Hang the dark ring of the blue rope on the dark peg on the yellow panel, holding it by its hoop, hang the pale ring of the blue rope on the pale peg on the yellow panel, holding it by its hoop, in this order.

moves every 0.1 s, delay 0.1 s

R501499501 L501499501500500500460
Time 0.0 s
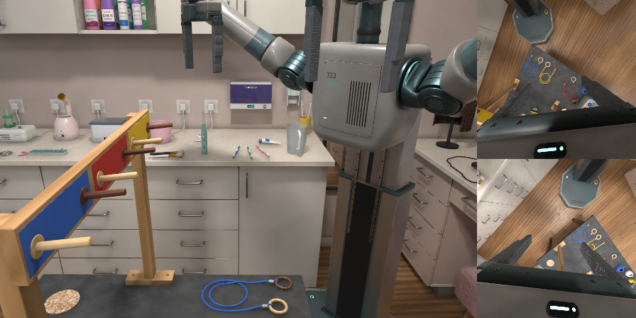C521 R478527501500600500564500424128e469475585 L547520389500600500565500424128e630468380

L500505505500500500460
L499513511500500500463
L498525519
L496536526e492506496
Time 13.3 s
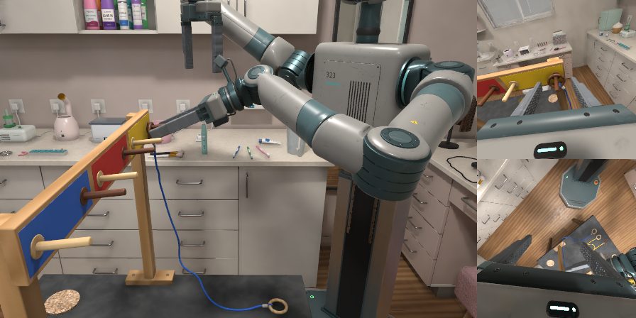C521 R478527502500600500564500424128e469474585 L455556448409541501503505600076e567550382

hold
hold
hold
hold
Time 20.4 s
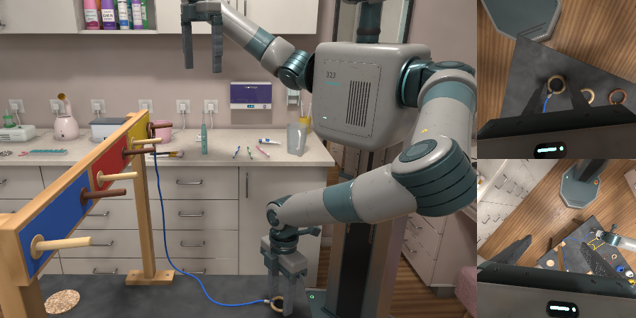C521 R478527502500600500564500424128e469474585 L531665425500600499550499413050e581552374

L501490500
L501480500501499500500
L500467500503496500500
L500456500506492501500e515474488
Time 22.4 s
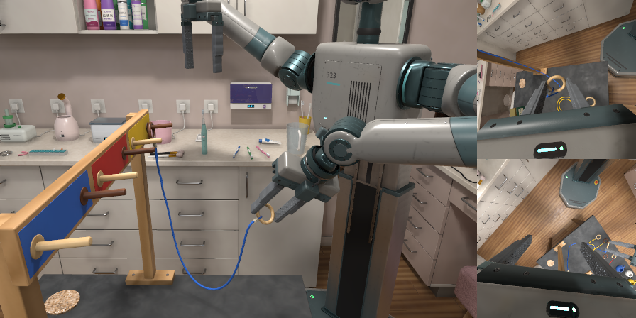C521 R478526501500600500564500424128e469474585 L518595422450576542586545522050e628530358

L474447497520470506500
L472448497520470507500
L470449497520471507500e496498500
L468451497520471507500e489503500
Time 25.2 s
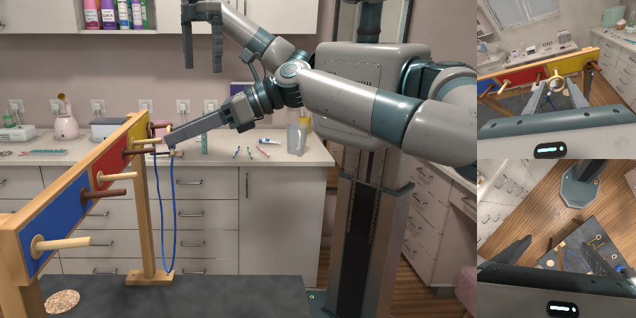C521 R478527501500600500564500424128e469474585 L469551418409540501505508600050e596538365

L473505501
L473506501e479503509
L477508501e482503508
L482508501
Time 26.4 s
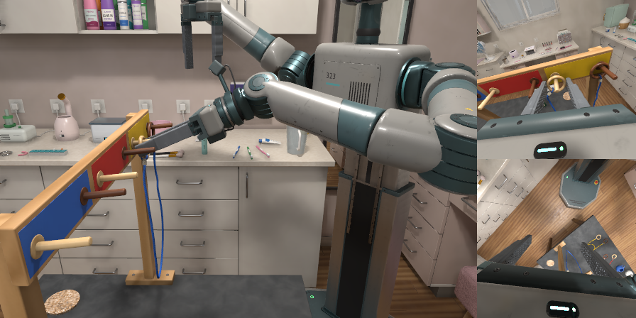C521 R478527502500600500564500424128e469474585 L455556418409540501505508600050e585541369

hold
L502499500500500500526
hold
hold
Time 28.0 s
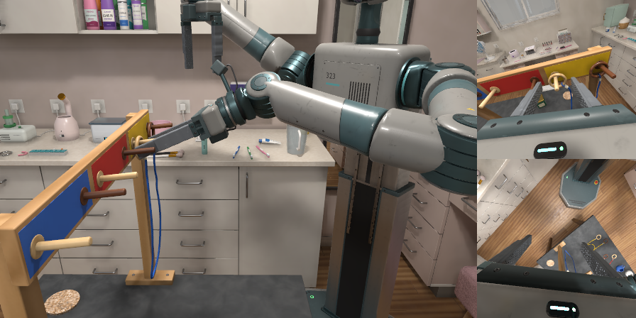C521 R478527502500600500564500424128e469474585 L457556418409541501505508600076e587541369

L556492499e542497483
L563491499e547494483
L562490499e548493484
L555492500e542495488
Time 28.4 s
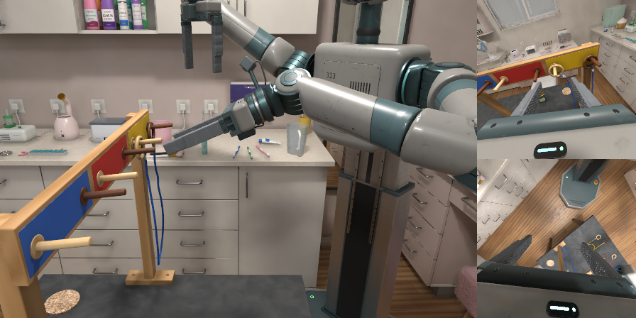C521 R478527502500600500564500424128e469474585 L472554418408540501504508600076e599540364

L543493500e534496491
L531496501e526496493
L519497500
L510498501
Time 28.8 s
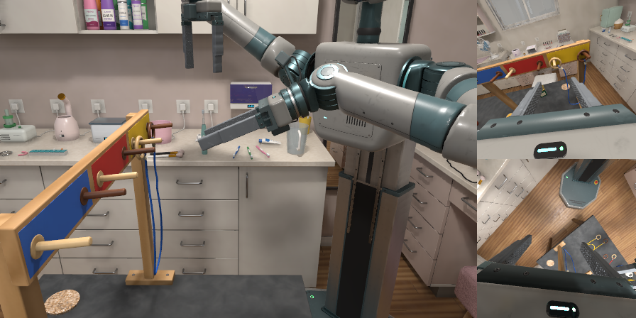C521 R478527501500600500564500424128e469474585 L487552418408540501505508600076e611538361

hold
hold
hold
hold
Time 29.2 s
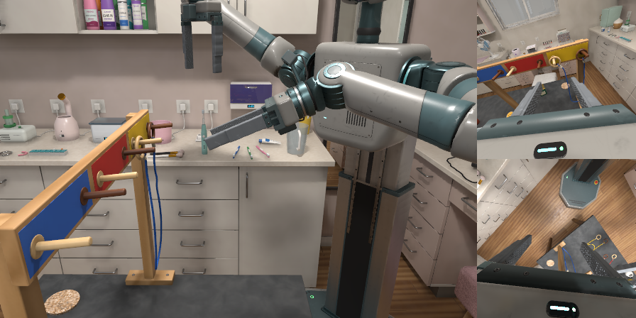C521 R478527501500600500564500424128e469474585 L489551418409540501505508600076e612538360

hold
hold
hold
hold
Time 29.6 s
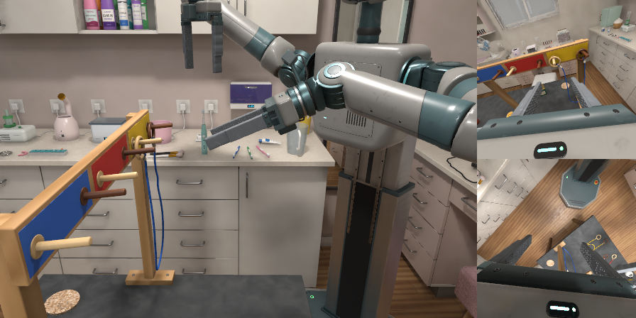C521 R478527501500600500564500424128e469474585 L489551418409541501505508600076e612538360

hold
hold
hold
hold
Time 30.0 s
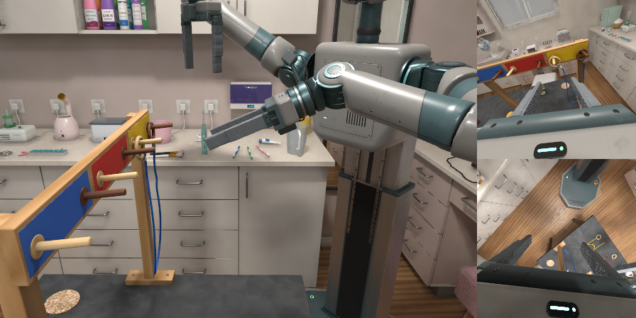C521 R478527501500600500564500424128e469474585 L489551418409541501505508600076e612538360

hold
hold
hold
hold
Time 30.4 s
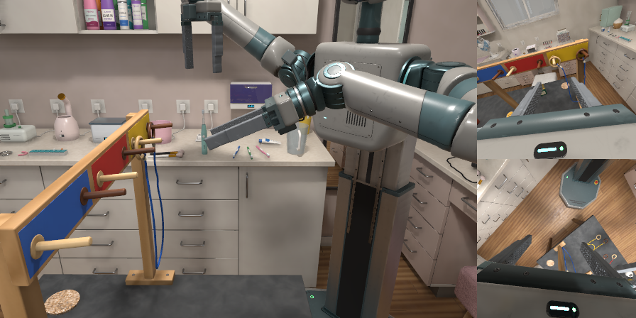C521 R478527501500600500564500424128e469474585 L489551418409541501505508600076e612538360

hold
hold
hold
hold
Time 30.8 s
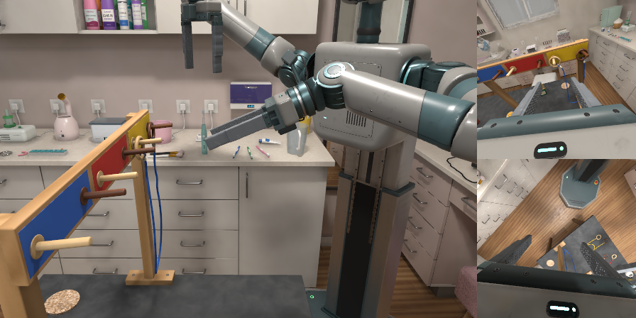C521 R478527501500600500564500424128e469474585 L489551418409541501505508600076e612538360

hold
hold
hold
hold
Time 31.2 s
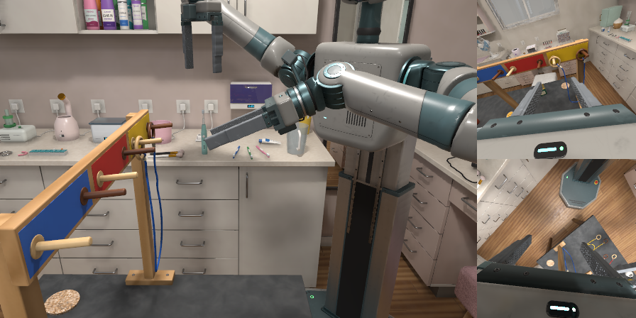C521 R478527501500600500564500424128e469474585 L489552418409541501505508600076e612538360

hold
hold
hold
hold
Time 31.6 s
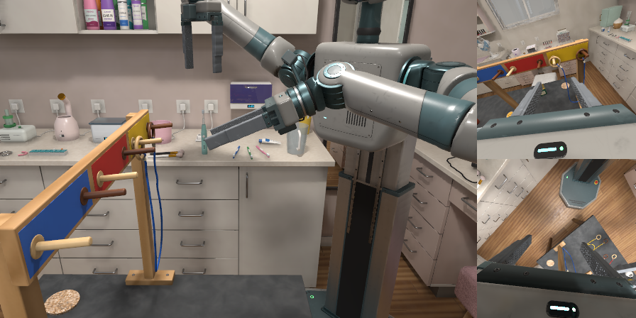C521 R478527501500600500564500424128e469474585 L489551418409541501505508600076e612538360

hold
hold
hold
hold
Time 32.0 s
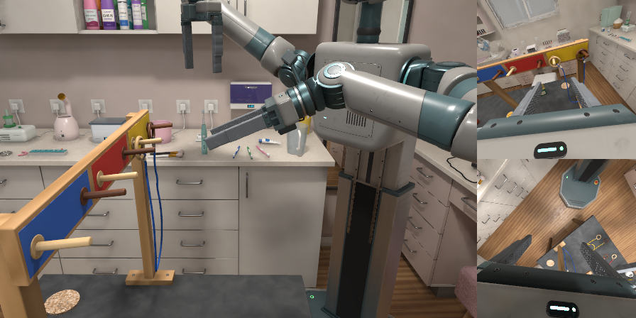C521 R478527501500600500564500424128e469474585 L489551418409541501505508600076e612538360

done
